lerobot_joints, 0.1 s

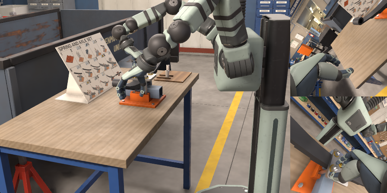R joints 129 14 21 75 -17 -88 -121, 478 -140 943, -2 3 -100, -85 53 4, 16, tips 13 19 105, 13 60 105, 6 37 62, -9 34 55. L joints 168 10 -44 117 -36 -22 -37, 433 380 998, 0 0 -100, -97 25 0, 40, tips 37 -22 103, 17 -75 105, 6 -75 107, -11 -74 102. Torso joints 634. Base. Camera 278 1467 1388, 10 -94 -34, -99 -10 -3
{"right_j1.pos": 129.3, "right_j2.pos": 14.1, "right_j3.pos": 20.7, "right_j4.pos": 75.0, "right_j5.pos": -17.3, "right_j6.pos": -88.0, "right_j7.pos": -121.2, "right_grip.pos": 20, "right_thumb_x.pos": 12.7, "right_thumb_y.pos": 19.1, "right_thumb_z.pos": 104.6, "right_index_x.pos": 12.7, "right_index_y.pos": 59.6, "right_index_z.pos": 105.4, "right_middle_x.pos": 5.5, "right_middle_y.pos": 36.5, "right_middle_z.pos": 62.0, "right_ring_x.pos": -8.7, "right_ring_y.pos": 34.1, "right_ring_z.pos": 55.2, "left_j1.pos": 167.7, "left_j2.pos": 9.8, "left_j3.pos": -44.2, "left_j4.pos": 116.5, "left_j5.pos": -36.2, "left_j6.pos": -21.9, "left_j7.pos": -37.5, "left_grip.pos": 50, "left_thumb_x.pos": 36.6, "left_thumb_y.pos": -22.0, "left_thumb_z.pos": 103.0, "left_index_x.pos": 16.6, "left_index_y.pos": -74.8, "left_index_z.pos": 105.2, "left_middle_x.pos": 5.7, "left_middle_y.pos": -74.5, "left_middle_z.pos": 106.8, "left_ring_x.pos": -11.3, "left_ring_y.pos": -74.1, "left_ring_z.pos": 102.5, "t1.pos": 633.9, "forward.pos": 0.0, "left.pos": 0.0, "turn_left.pos": 0.0}

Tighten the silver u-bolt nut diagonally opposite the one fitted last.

{"right_j1.pos": 127.6, "right_j2.pos": 9.6, "right_j3.pos": 18.5, "right_j4.pos": 71.1, "right_j5.pos": -22.2, "right_j6.pos": -94.3, "right_j7.pos": -127.2, "right_grip.pos": 21, "right_thumb_x.pos": 13.0, "right_thumb_y.pos": 19.2, "right_thumb_z.pos": 104.8, "right_index_x.pos": 12.6, "right_index_y.pos": 59.3, "right_index_z.pos": 105.4, "right_middle_x.pos": 5.5, "right_middle_y.pos": 36.3, "right_middle_z.pos": 61.5, "right_ring_x.pos": -8.7, "right_ring_y.pos": 33.8, "right_ring_z.pos": 54.9, "left_j1.pos": 167.8, "left_j2.pos": 9.6, "left_j3.pos": -44.3, "left_j4.pos": 116.7, "left_j5.pos": -36.2, "left_j6.pos": -22.0, "left_j7.pos": -37.5, "left_grip.pos": 50, "left_thumb_x.pos": 36.7, "left_thumb_y.pos": -21.9, "left_thumb_z.pos": 102.9, "left_index_x.pos": 16.2, "left_index_y.pos": -74.0, "left_index_z.pos": 105.1, "left_middle_x.pos": 6.0, "left_middle_y.pos": -73.6, "left_middle_z.pos": 106.6, "left_ring_x.pos": -11.2, "left_ring_y.pos": -74.7, "left_ring_z.pos": 102.5, "t1.pos": 634.0, "forward.pos": 0.1, "left.pos": 0.1, "turn_left.pos": 0.0}
